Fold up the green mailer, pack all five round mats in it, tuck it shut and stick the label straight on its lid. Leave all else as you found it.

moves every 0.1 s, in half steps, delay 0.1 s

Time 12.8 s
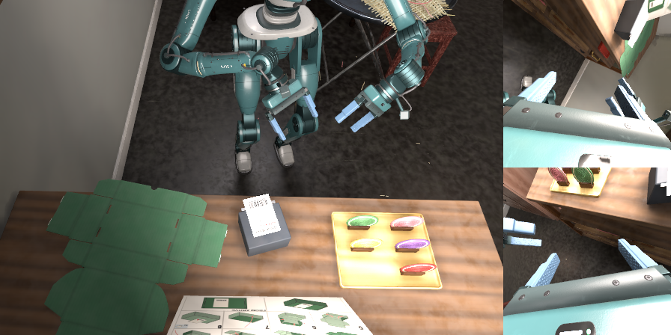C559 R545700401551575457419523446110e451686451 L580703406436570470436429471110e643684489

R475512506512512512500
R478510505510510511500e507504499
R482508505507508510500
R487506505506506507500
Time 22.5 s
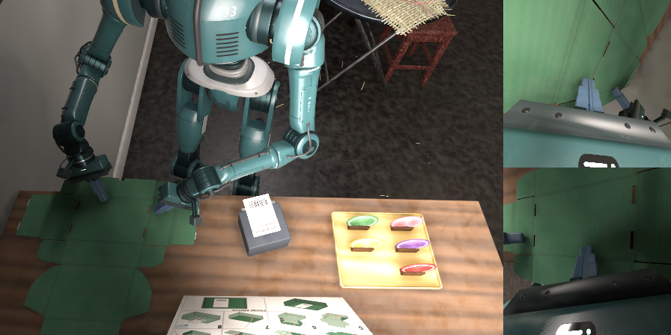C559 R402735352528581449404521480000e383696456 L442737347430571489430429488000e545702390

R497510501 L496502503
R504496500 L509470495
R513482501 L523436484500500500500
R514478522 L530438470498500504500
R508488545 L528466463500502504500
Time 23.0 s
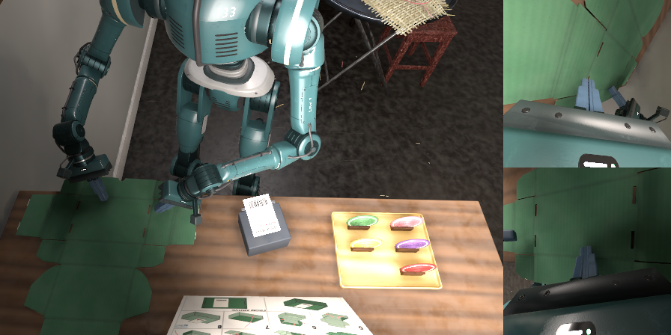C559 R404732354528582450404521481000e383696457 L446727344430570489431429488000e549700387

R503498559 L528480460499502506500
R502502556 L530484454498502508500
R503510541 L539484436500504515500
R501518522 L545486417499506522500
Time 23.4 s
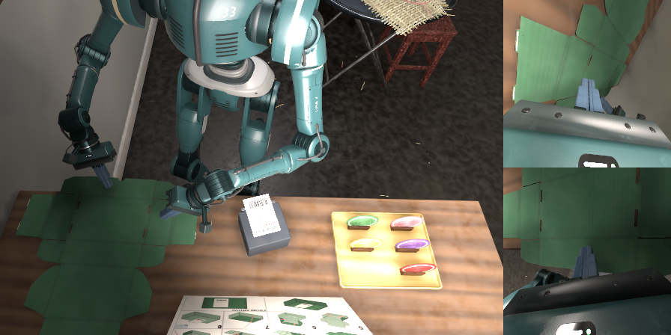C559 R404732365527582450404520481000e381694468 L451724335426567490434425489000e554697383

R500520509 L544496406497506525500
R502516501 L534506403496506527500
R501514498 L513522407497506525500
R501516498 L491530414496506522500
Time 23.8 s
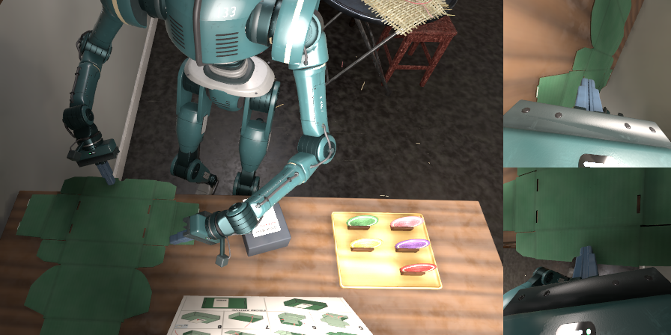C559 R404735367527582449404520481000e382694469 L460724315415551493449414493000e551694377

R501518498 L486524449497504516500
R501518498 L492510483
hold
hold
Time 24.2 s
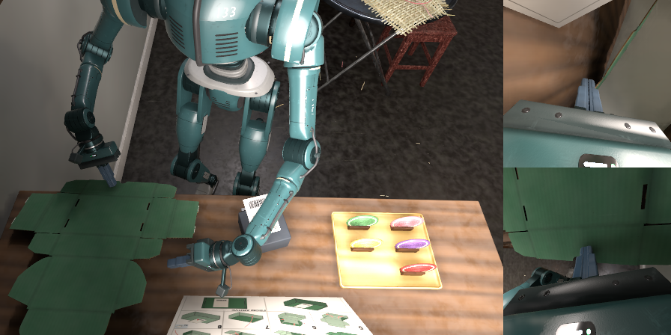C559 R404738366527582449404520481000e383695469 L458727306410543494458410496000e544693374

hold
R500504500
L496502500
L469514496
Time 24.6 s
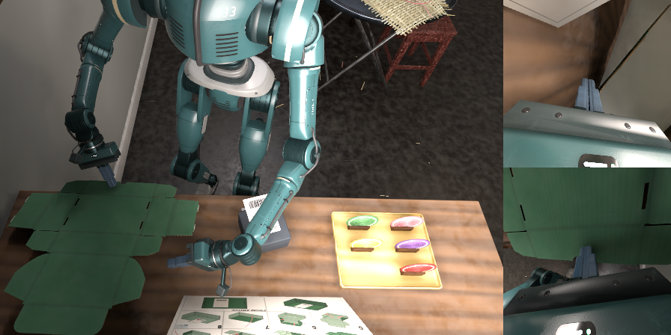C559 R404738366527582449404520481000e383695469 L458727306410543494457410496000e543693374

L436526495
L415522493
L411510492
R500498500 L410502494
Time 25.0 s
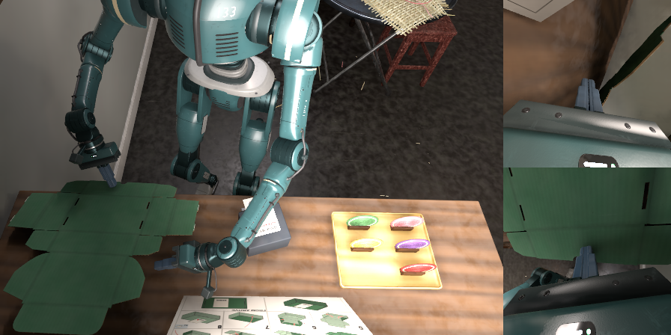C559 R404738366527582449404520481000e383695469 L442731305410543494458410496000e528689370

R499492502 L415500498
R499490502 L445500501
R500488500498500499500 L478500501
R503472495487502500500e508502517
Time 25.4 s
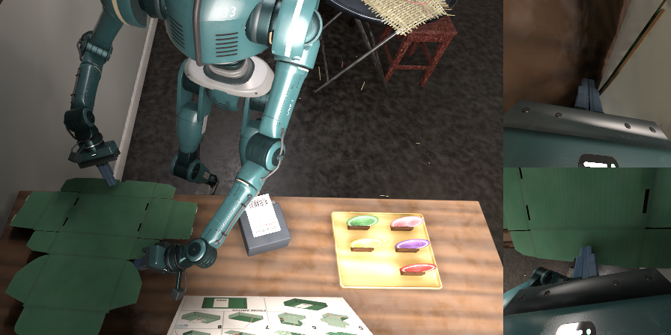C559 R404736367528582449404521481000e382694469 L429732305410543494457410495000e517684368

R503456488472506503500
R506454478465508504500
R511462467463508503500
R516476457462508502500
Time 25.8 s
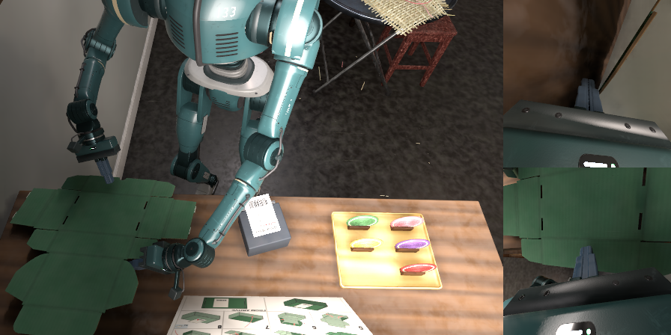C559 R405727362523568431403514482000e387696475 L429732305410543494457410496000e517684368

R518488451461508504500
R519494449463508505500
R520496448463508503500
R520500448463508503500
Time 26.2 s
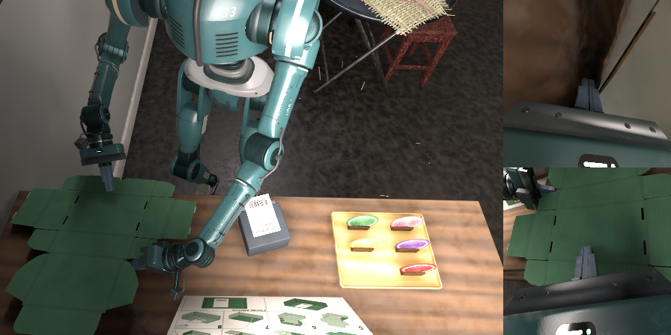C559 R409725351516547413401507485000e397702475 L429732305410543494457410496000e517684368

R517508450463508503500
R511522457472506503500
R505534465481504502500
R501536478490502502500
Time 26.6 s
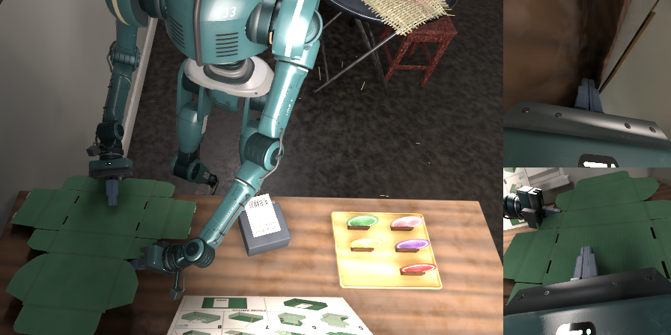C559 R411728343511529405401502489000e403705469 L429732305410543494457410496000e517684368

R499536493
R499538502 L500498500
R500540504
R500542504
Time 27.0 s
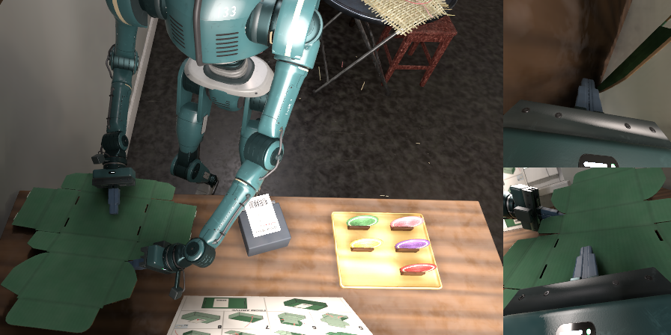C559 R411732340510524403401501490000e401705467 L430732305410543494457410495000e517684368

R499540506
R500538509
R500538509
hold
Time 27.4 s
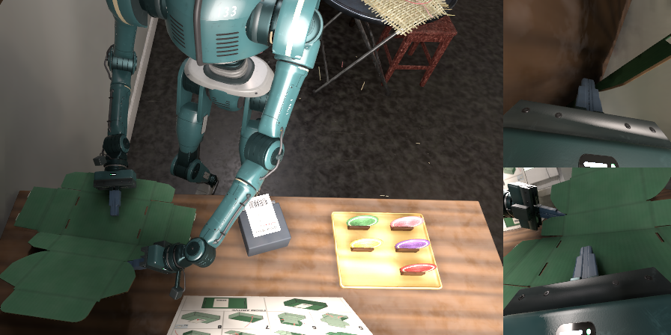C559 R411734340510521403400501490000e400704467 L430732305410543494457410496000e517684368

hold
R500542509 L478504499500502500500
R500544509 L463506503499506502500
R500544509513498500500 L466492511501510512500
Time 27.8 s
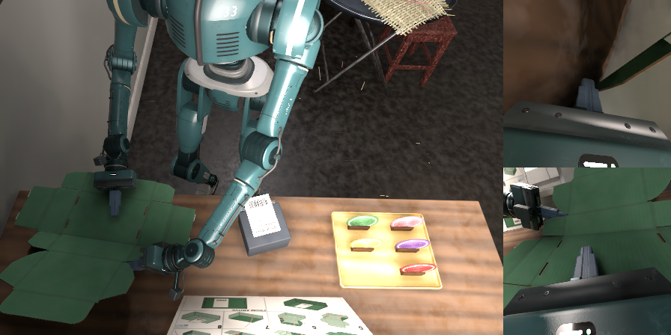C559 R411733340510520403400501490000e400704466 L427732304409541496459409497000e512680366

L481478518501510521500
L490470526501512527500
L495472535501514527500
L497476539501520521500
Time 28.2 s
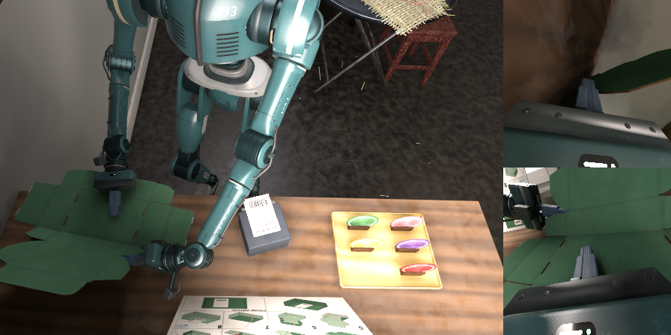C559 R411733340510520403401501490000e399704466 L426727309404526503474404499000e512680367

L498482543502528510500
L499488544500526504500
L499492544502522501500
L501498540501514489500
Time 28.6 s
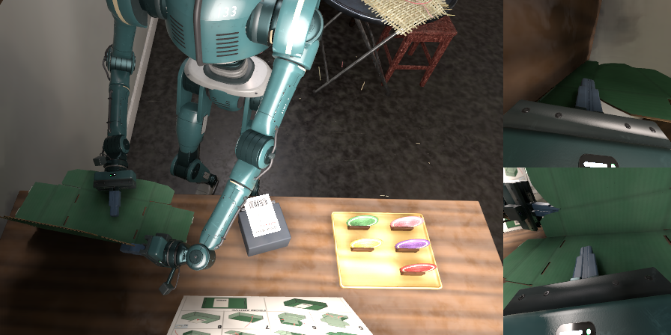C559 R411733340510520403401501490000e399704466 L427724317404522519478403503000e512680367

L499502535497506479500
L497508540496502470500e551542524
L490508546495502464500
L484510548495500464500
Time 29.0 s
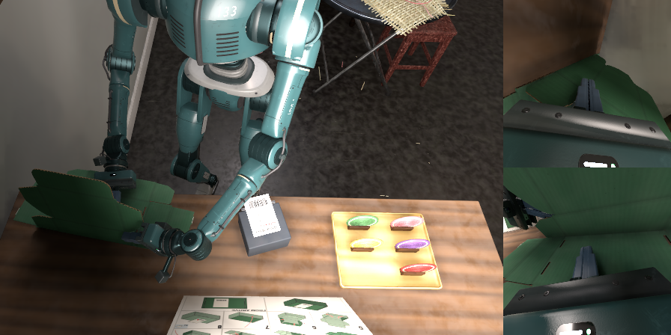C559 R411733340510520403401501490000e399704466 L426723325411542519459409508000e522688371

L483516541495494464500
L486526531495490463500
L486528525497488463500
L488532521497490463500
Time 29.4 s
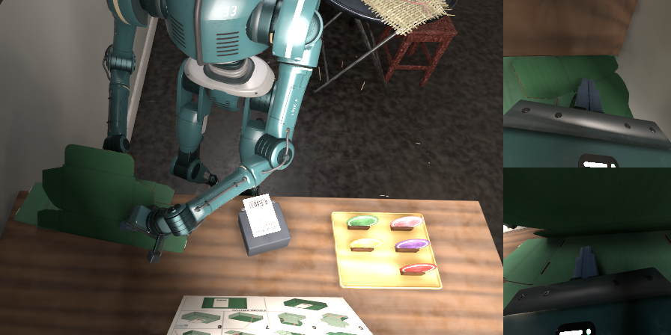C559 R411733340510520403401501490000e399704466 L424726331426567510434426508000e524689371

L493538521499492464500
L493546519500492471500
L494554517502492481500
L495554515503494488500
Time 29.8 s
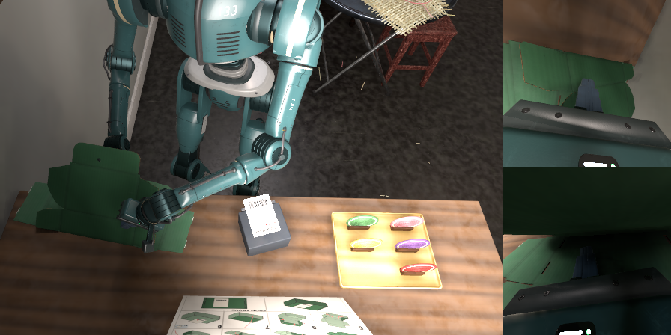C559 R412733340510520403401501490000e399704466 L423729333437578503422437505000e521687370

hold
L496546514
hold
hold
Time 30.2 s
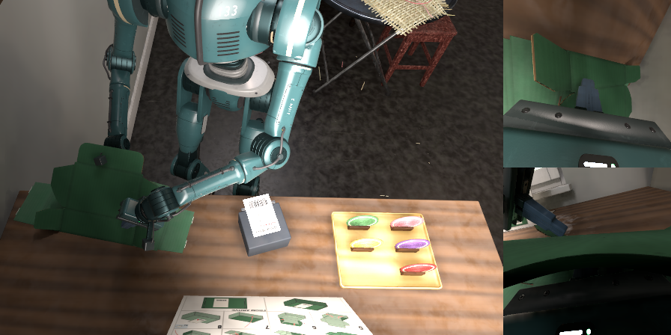C559 R412733340510520403401501490000e399704466 L423730333438578503422437505000e521687370

L496538509
L496514503
L499480493
L502458477
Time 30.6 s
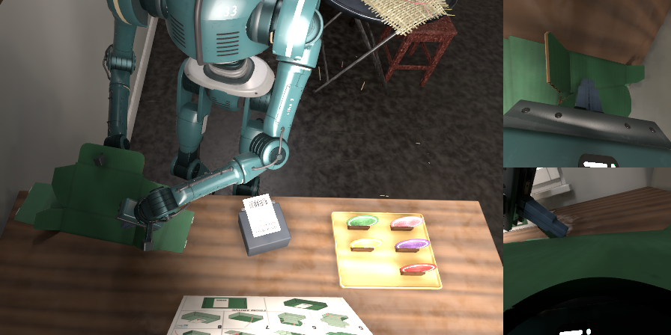C559 R411733340510520403401501490000e399704466 L423726332439579504421439504000e520686369

L509454458
L518474442502498505500
L527496438502494514500
L533510438502490519500
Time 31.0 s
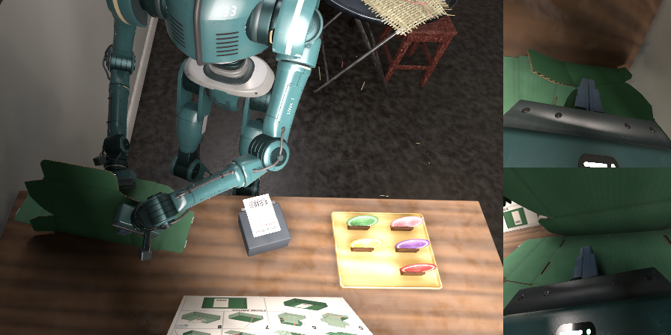C559 R411733340510520403401501490000e399704466 L426721322435576504424435502000e521683365

L532512440500490520500
L538520443500492513500
L543534450
L539552463499500502500
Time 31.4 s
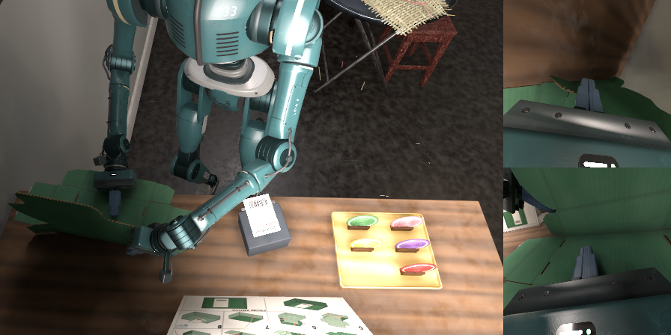C559 R411733340510520403401501490000e399704466 L435725310428569500431428498000e525683365

L528566478
L515554492
L504524497
hold
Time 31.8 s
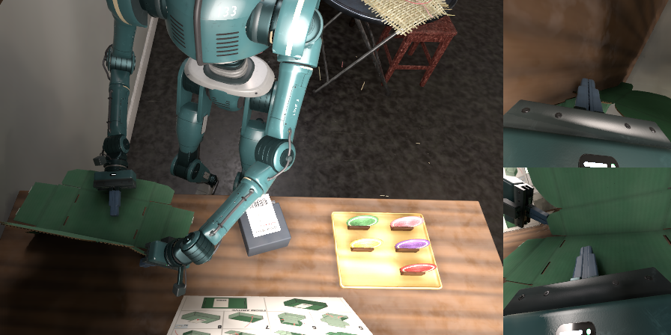C559 R411733340510520403401501490000e399704466 L439735308427568500432427499000e524684366

hold
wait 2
L497506496
hold
L497504496
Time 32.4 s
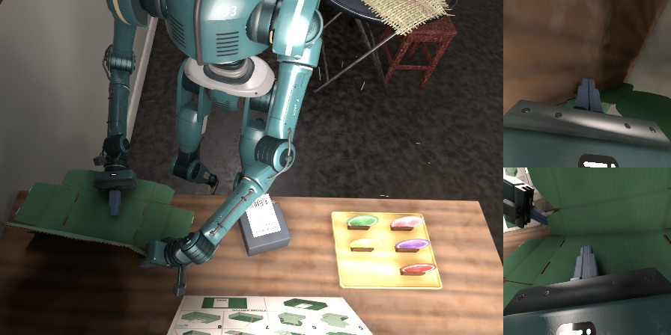C559 R411733340510520403401501490000e399704466 L439735308427569500431427499000e523684366

hold
hold
L499500497502500501500
R502546510520500500500 L500486496501504512500
R502550510522500501500 L501470494502508523500
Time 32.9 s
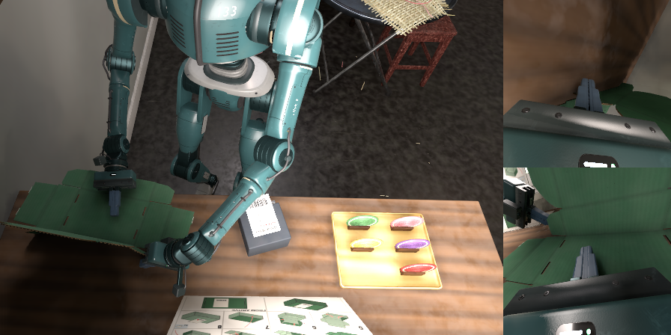C559 R411733340510520403401501490000e400704466 L439734308426568501432426499000e524684366

R501550512522498501500 L495464497504508530500
L482466505504508530500
L470476512502508529500
L464482516502508529500
